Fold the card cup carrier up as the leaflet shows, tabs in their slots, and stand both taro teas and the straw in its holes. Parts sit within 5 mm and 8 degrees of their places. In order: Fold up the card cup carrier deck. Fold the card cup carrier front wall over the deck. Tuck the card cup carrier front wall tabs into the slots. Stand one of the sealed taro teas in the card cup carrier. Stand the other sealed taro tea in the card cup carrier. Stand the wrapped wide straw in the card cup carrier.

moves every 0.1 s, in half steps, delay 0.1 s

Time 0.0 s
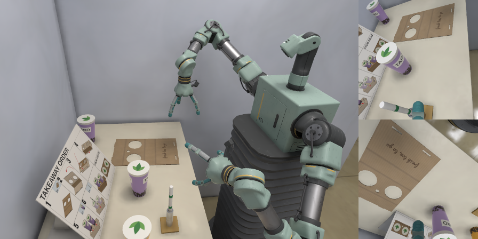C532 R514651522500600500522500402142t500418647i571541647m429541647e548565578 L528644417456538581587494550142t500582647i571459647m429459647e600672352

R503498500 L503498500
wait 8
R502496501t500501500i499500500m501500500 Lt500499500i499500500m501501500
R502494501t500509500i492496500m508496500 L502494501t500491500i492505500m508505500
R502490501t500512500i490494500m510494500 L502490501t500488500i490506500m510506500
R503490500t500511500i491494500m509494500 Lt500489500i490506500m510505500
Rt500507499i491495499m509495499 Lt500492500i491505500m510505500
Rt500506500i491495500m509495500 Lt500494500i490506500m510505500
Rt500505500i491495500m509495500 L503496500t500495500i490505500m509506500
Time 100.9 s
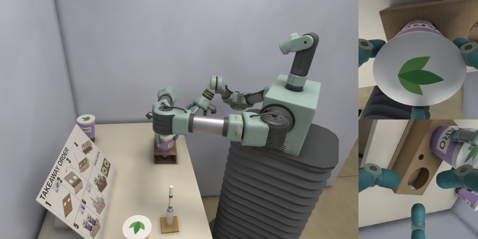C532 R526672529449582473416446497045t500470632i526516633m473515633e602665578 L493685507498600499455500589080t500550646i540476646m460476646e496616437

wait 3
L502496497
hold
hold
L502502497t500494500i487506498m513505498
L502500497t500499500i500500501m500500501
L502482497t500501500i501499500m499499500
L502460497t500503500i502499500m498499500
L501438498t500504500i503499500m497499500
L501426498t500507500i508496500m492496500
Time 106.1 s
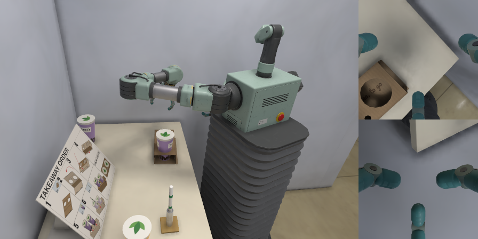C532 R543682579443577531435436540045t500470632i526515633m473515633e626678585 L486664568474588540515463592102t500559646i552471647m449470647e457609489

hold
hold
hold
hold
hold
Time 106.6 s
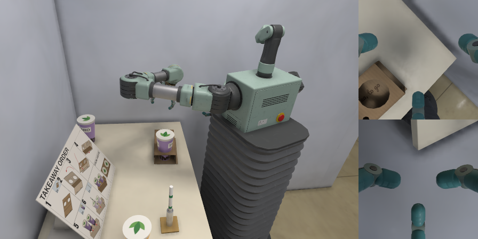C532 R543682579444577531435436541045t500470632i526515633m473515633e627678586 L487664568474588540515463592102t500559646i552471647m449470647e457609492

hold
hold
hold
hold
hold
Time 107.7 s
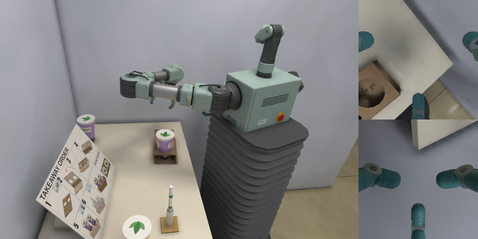C532 R543682579444577531435436541045t500470632i526515633m473515633e627678586 L485663568470586540501458591111t500564646i555468647m445469647e457608492

L457486485519454497500
L445488481521454498500
L436488477521454498500
L426490473524454497500
L417490472524454497500
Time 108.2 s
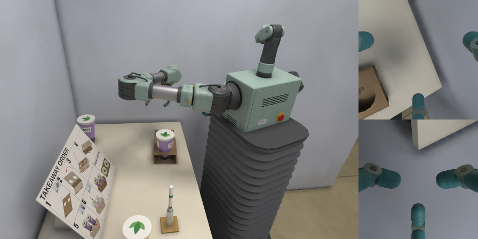C532 R543682579444577531435436541045t500470632i526515633m473515633e627678586 L473661565459582541473446580111t500564646i555468647m445469647e456608485

L409492470525454496500
L402494468523456494500
L395496466525456493500
L390496465524456490500
L384498463524456487500
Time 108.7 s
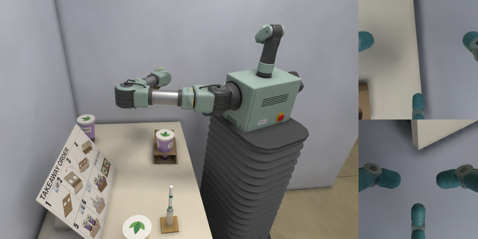C532 R543682579444577531435436541045t500470632i526515633m473515633e627678586 L456660559451577540451437561111t500564646i555468647m445469647e455611474

L382498464524456487500
L380500462522456486500
L380500462520456482500
L380502462518456481500
L382502464518456478500
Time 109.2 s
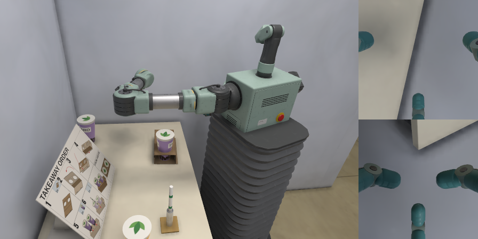C532 R543682579444577531435436541045t500470632i526515633m473515633e627678586 L432661552448577536430437533111t500564646i555468647m445469647e456612462

L386504464516456477500
L389504464514456476500
L395506466513456475500e495496518
L400510469511456474500e494496530
L406510471508456474500e493496541
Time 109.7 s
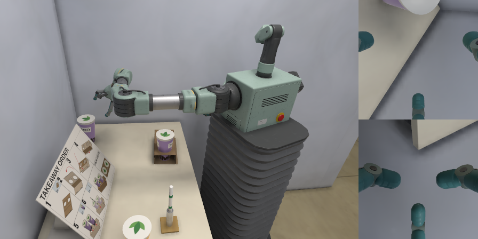C532 R543682579444576531435436541045t500470632i526515633m473515633e628678586 L407663545452583527414450501111t500564646i555468647m445469647e456612461

L412510475507458473500e492496553
L420512476506456475500
L427512478506456475500
L436514480506456475500
L447516482504456476500
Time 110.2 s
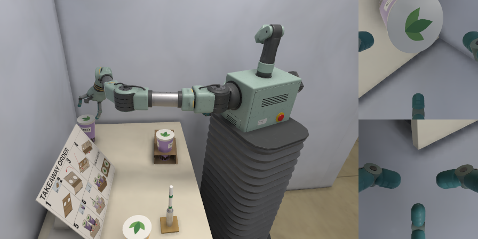C532 R543682579444577531435436541045t500470632i526515633m473515633e628678586 L391666540461590518410467473111t500564646i555468647m445469647e455611472

L459516486503458478500
L469516488504458481500
L480516493504462483500
L489516495505466486500
L495510497504476491500
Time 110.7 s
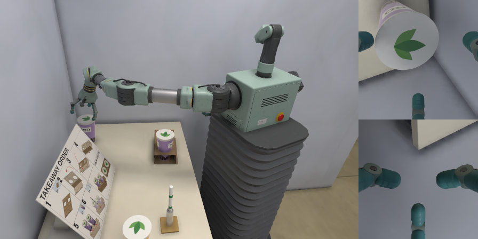C532 R543682579444577531435436541045t500470632i526515633m473515633e628678586 L384671538470595512417480448111t500564646i555468647m445469647e456613485

hold
L504498498
hold
hold
hold
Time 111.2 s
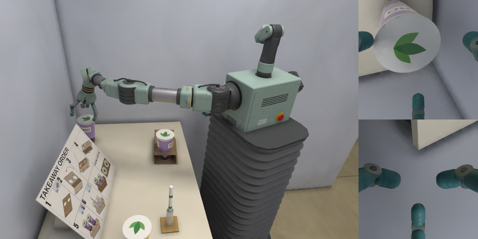C532 R543682579444577531435436541045t500470632i526515633m473515633e628678586 L384672538472595511420483443111t500564646i555468647m445469647e456613487

hold
hold
L506494499
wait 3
L506496499
L508500499
L509504497
L509508497
L509510497
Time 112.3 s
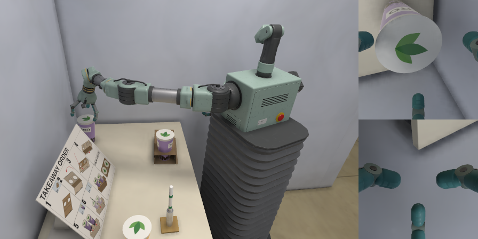C532 R543682579444577531435436541045t500470632i526515633m473515633e628678586 L384672538472595511420483443111t500564646i555468647m445469647e456613486

L509510497
L507512497
L507512497
L506512499
L506512499
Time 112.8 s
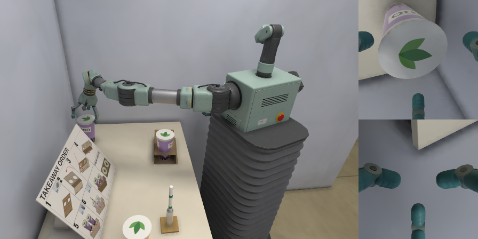C532 R543682579444577531435436541045t500470632i526515633m473515633e628678586 L385675537472595511420483443111t500564646i555468647m445469647e456615485

L504512498
L504512498
L504512498
L506510499
L506510499
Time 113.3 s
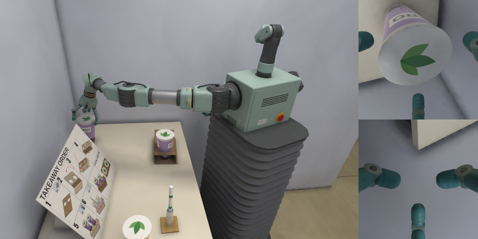C532 R543682579444577531435436541045t500470632i526515633m473515633e628678586 L385679537472595511420483443111t500564646i555468647m445469647e456616485

L506510499
L504512498
L504512498
L503512500
L504512501
